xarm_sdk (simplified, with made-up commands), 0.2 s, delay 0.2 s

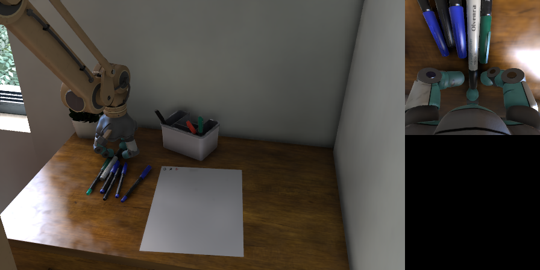R 165 644 8, 1 0 -100, -87 50 -1, 32, tips 0 -26 109, 23 13 109, -22 13 109. Camera 560 -247 630, -16 84 -51, 98 19 1
arm.set_servo_cartesian([165.0, 643.8, 8.1, -179.5, 0.0, -119.8])
arm.set_gripper_position(203)
arm.move_thumb(0.0, -26.4, 109.0)
arm.move_index(23.0, 13.3, 109.1)
arm.move_middle(-22.4, 12.9, 109.5)

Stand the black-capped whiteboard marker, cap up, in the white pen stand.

arm.set_servo_cartesian([165.1, 643.7, 6.2, -179.5, 0.0, -119.8])
arm.set_gripper_position(148)
arm.move_thumb(0.0, -22.0, 109.7)
arm.move_index(19.1, 11.3, 109.2)
arm.move_middle(-18.4, 10.9, 109.5)
